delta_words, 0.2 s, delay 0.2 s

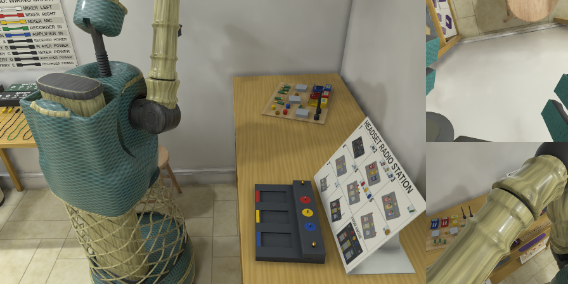R -264 593 1850, 0 100 0, -88 0 47, 112. Base. Camera 901, -3 57 82, 100 5 0

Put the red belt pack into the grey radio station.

R right 26 down 6 near 7 cw 1 close 40 B500500500
